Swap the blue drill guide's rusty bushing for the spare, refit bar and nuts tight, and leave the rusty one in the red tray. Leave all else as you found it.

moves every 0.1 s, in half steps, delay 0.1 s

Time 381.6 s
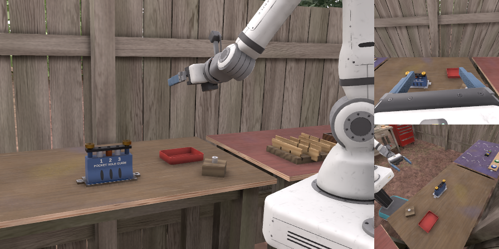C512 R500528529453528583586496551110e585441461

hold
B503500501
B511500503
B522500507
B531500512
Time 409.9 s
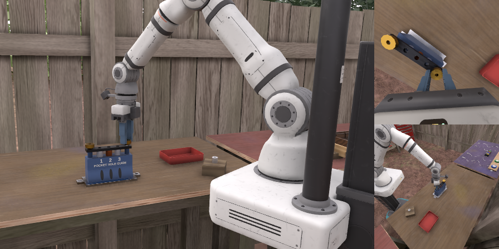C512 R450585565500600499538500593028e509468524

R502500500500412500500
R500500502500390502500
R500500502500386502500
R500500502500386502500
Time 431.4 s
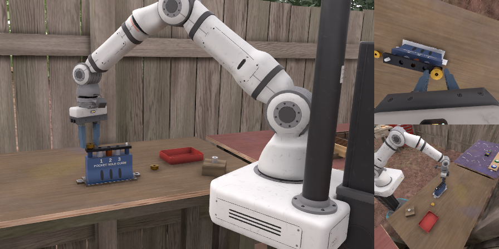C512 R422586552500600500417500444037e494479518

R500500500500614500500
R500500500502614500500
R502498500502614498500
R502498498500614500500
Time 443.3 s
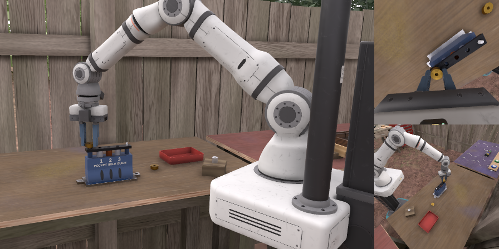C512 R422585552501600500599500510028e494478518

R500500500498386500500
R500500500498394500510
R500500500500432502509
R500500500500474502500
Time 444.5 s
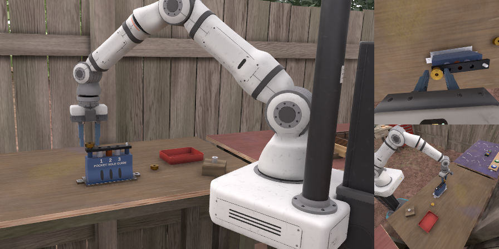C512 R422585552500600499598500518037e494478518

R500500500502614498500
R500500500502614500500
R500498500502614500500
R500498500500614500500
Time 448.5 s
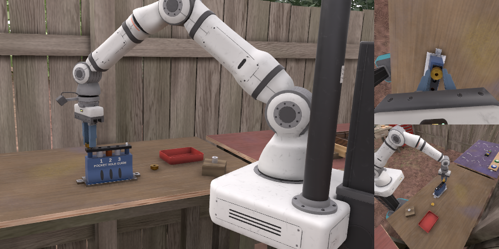C512 R422585552500600500419500559028e494478518

R500500500500386500500
R500500502500386500500
R500498502498386500500
R500498502498386500500
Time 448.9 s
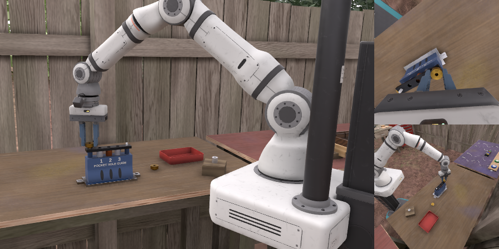C512 R422585552500600500402500480028e494478518

R500498502500386500500
R500498500500386502500
R500498500500386502500
R502500500500386500500
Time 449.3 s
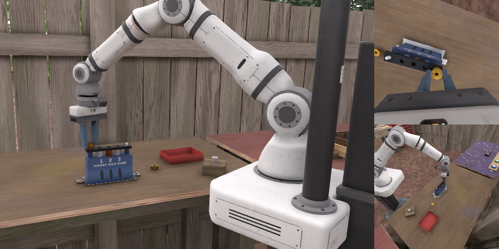C512 R422585552500600500449500414027e494478518

R502500500498386500500
R502498500498386500500
R502498500498384500500
R502498500498384500500
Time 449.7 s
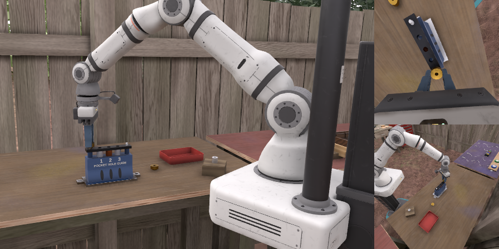C512 R422585552500600501531500405027e494478518

R502498502498386500500
R502498502498386500500
R502498502498386500500
R502498502498386500500
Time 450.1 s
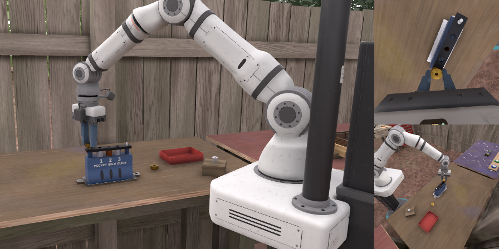C512 R422585551500600501591500459027e494478518

R500498502498386500500
R500498502498386500500
R500498502498386500500
R500498502498386500500
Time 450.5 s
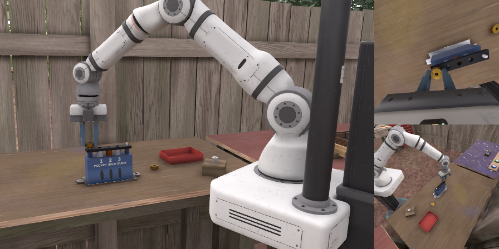C512 R422585551500600500591500541027e494478518

R500498502498394500510
R500498502500432502500
hold
hold
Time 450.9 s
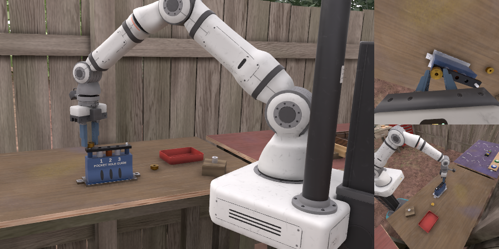C512 R422585552500600500560500580037e494478518

hold
hold
R500500500500546498500
R500500500500592498500
R500500500500612500500
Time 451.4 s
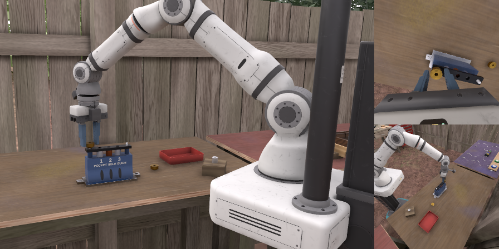C512 R422585552500600500582500557037e494478518

R500500500500614500500
R500500500500614500500
R500500500502614498500
R502500500502614498500
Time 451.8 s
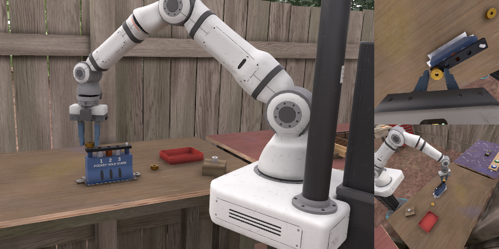C512 R422585552500600500597500477037e494478518

R500498498500614500500
R500498498500614500500
R500500500500614498500
R500500500502614498500
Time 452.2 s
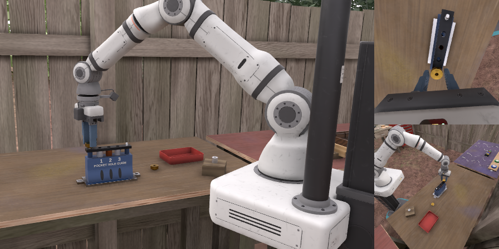C512 R422585552500600500548500412037e494478518

R500500500502614500500
R502498500500614500500
R502500500500614500500
R500500500500614498500
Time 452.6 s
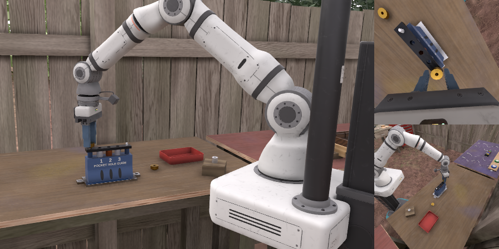C512 R422585552500600500467500406037e494478518

R500500498500614498500
R500498500502614500500
R500500500502614500500
R500500500500614500500
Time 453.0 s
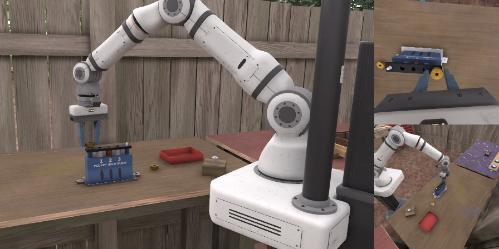C512 R422585552500600500408500462037e494478518

R500500500500614500500
R500498500500614500500
R500498500500614500500
R500500500502614498500
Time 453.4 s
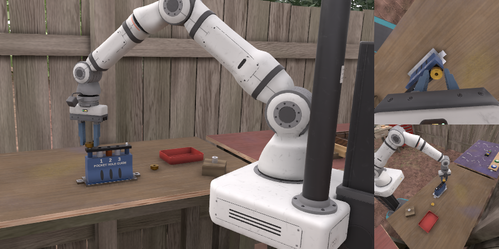C512 R422585552500600499410500543037e494478518

R500500500502614498500
R500500498500614500500
R502498500500614500500
R502500500502614500500
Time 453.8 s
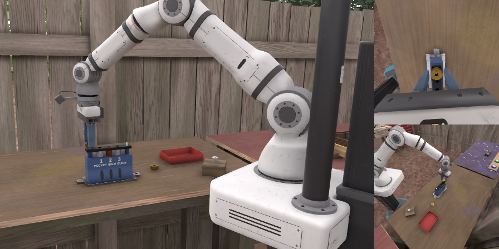C512 R422585552500600499472501596037e494478518

R500500500502606500500
R500500500500568500500
R500498500
R500500500500504500500
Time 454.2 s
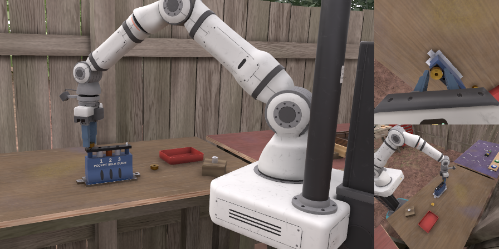C512 R422585552500600500522500597037e494478518

R500500500500500500479
hold
hold
hold
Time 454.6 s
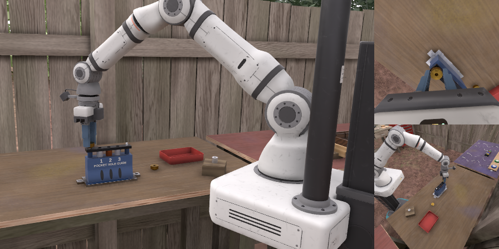C512 R422585552500600500522500597029e494478518

R500498500500492500500
R500498500500454500500
R500498500500412500500
R500498500500390500500
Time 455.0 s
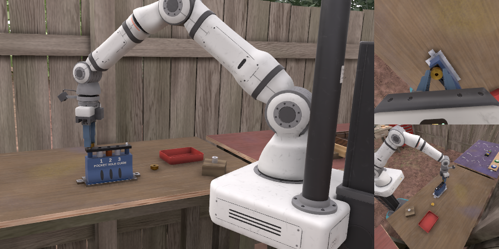C512 R422585552500600500490500599029e494478518

R500498500500386500500
R500498500498386502500
R500498500498386502500
R500498500498386500500
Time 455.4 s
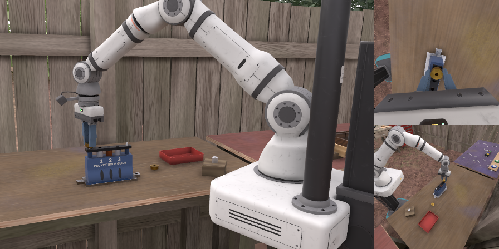C512 R422585552500600500419500559029e494478518

R500498500500386500500
R500498502500386500500
R500498502498386500500
R500498502498386500500
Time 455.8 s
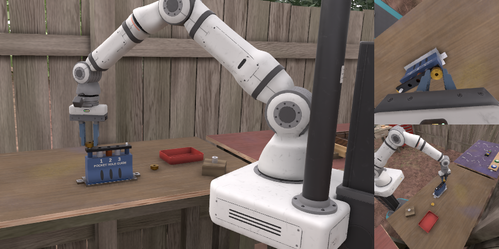C512 R422585552500600500402500480029e494478518

R500498502498386502500
R500498502500384502500
R500498500500386502500
R500498500500386502500
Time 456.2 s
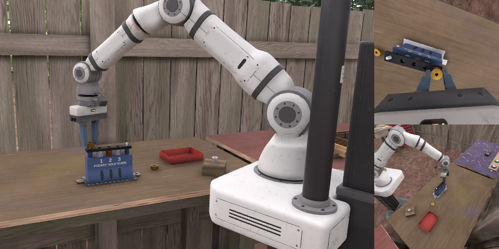C512 R422585552501600500450500414029e494478518

R500498500498386502500
R500498500498386502500
R500498500498386500500
R500498500498386500500
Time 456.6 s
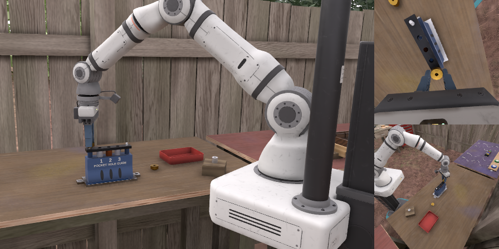C512 R422585552500600500530500405029e494478518

R500498500498386500500
R500498500498386500500
R500498500498386500500
R500498500498386500500
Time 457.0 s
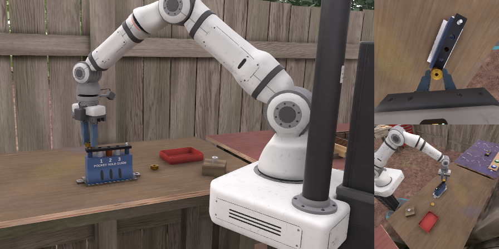C512 R422585552500600501591500459029e494478518

R500498500498386500500
R500498500498386500500
R500496500498386500500
R500496500498384500500
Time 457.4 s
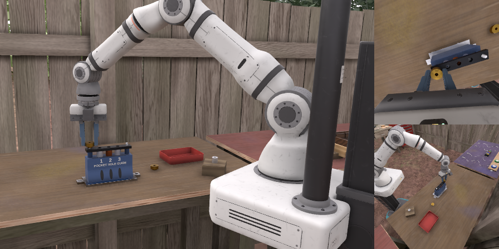C512 R422585552500600500592500540029e494478518

R500496500498392500500
R502496500500432500500
R502496500
R500496498500496500500
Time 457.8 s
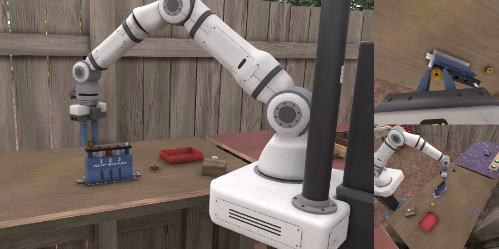C512 R422584552501600500560500580029e494478518

hold
R500500500
hold
R502498500
R500486498500504500500
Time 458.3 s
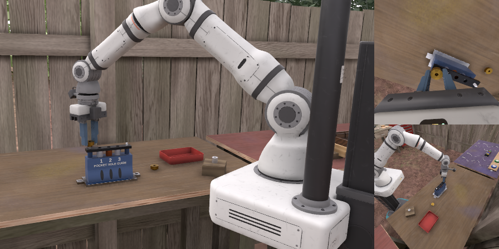C512 R422584552501600500560500580029e494478518

R498472492500506500500
R492464470500516502500
R486470444500526500500
R480494420500532500500
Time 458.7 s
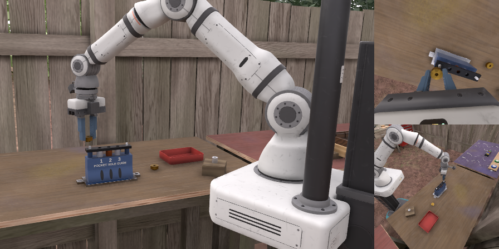C512 R420578546500600500569500573029e496474514

R476522410500536500500
R476548414500538500500
R480566424500538500500
R484582440500538500500
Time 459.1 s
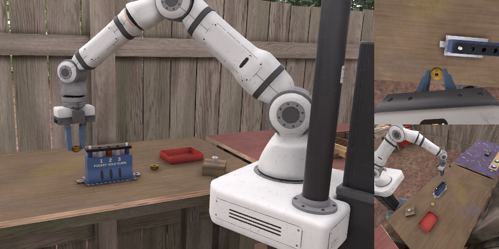C512 R415587528500600500586500552029e490477506

R488588454500538500500
R494590468500536500500
R496586478500532500500
R498568490500526500500
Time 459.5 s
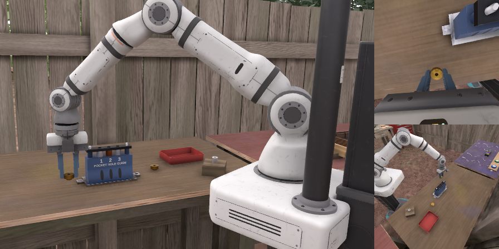C512 R414606520501600500596499527029e482487504

R500548496500518500500
R500532500
R500522500500502502517
R500512500
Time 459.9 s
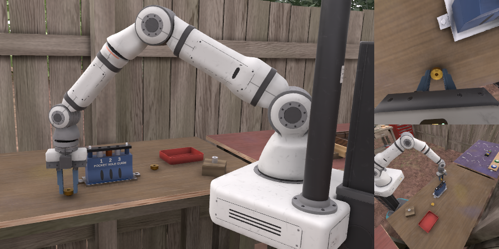C512 R413614519500600500598500519030e480492505

R502502500
hold
hold
hold
R500482500
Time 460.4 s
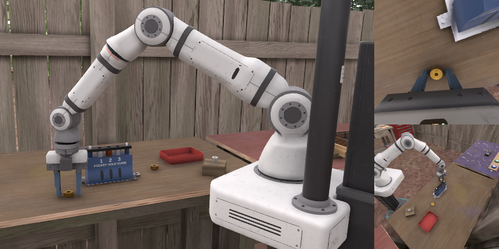C512 R413615519500600500598500519046e480492505

R500464500500502500500
R502446502500516500497
R504436506500530498500
R506432510500536498500
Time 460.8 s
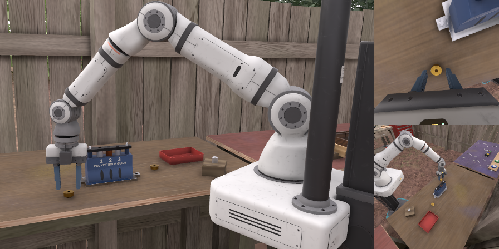C512 R413606520500600500599500512046e483486504

R508432516500538500500
R512436522500540500500
R518440528500540500500
R520444534500538500500
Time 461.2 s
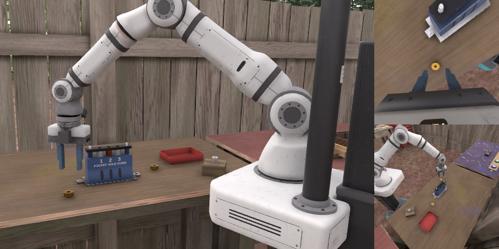C512 R416592524500600500599500483043e490478505

R522448540500538498500
R526454544500538498500
R528460548500538498500
R532466552500538500500
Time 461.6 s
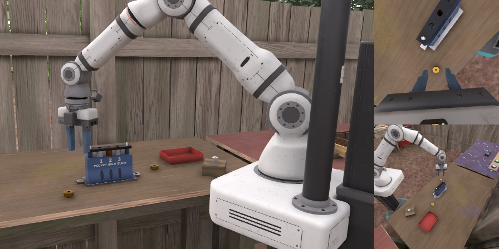C512 R421581532500600499590500456043e496472509

R532474556502538500500
R532480558502538500500
R534488558500538500500
R536496558500540500500
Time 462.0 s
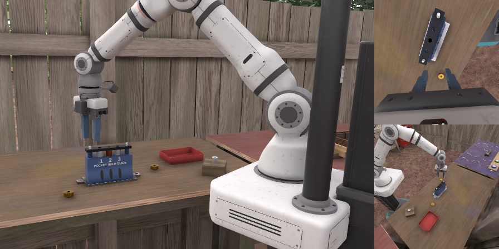C512 R428576544500600500574500432043e501469514

R534506558500540498500
R530520552500538498500
R526534544500534500500
R516540526502526500500
